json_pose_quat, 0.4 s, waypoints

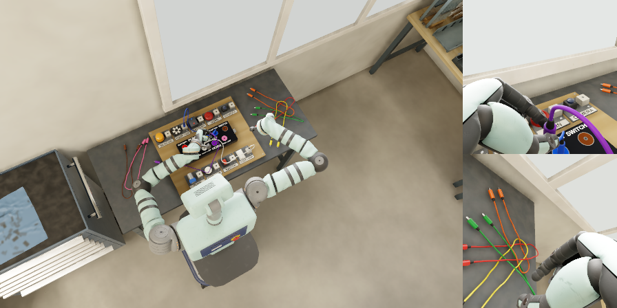R 358 -501 1061, -17 -19 -97, 77 -64 0, 11, tips 13 23 104, 13 55 105, 5 37 63. L 469 -204 1000, -5 -71 -70, -99 14 -7, 1, tips 13 -30 104, 15 -49 106, 6 -38 53. Base. Camera -148 141 2694, 26 -22 -94, -47 -88 7
{"right": {"position": [0.358, -0.501, 1.061], "rotation": [0.053, 0.899, 0.419, -0.118], "gripper": 0.011, "thumb": [0.013, 0.023, 0.104], "index": [0.013, 0.055, 0.105], "middle": [0.005, 0.037, 0.063]}, "left": {"position": [0.469, -0.204, 1.000], "rotation": [0.270, 0.595, -0.705, 0.276], "gripper": 0.001, "thumb": [0.013, -0.030, 0.104], "index": [0.015, -0.049, 0.106], "middle": [0.006, -0.038, 0.053]}, "base": [0.000, 0.000, 0.000]}

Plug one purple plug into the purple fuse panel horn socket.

{"right": {"position": [0.359, -0.500, 1.061], "rotation": [0.053, 0.898, 0.422, -0.116], "index": [0.013, 0.056, 0.106], "middle": [0.005, 0.037, 0.062]}, "left": {"position": [0.461, -0.231, 0.946], "rotation": [0.287, 0.640, -0.659, 0.272], "gripper": 0.000, "thumb": [0.016, -0.048, 0.096], "index": [0.017, -0.030, 0.097]}, "base": [0.000, 0.000, 0.001]}
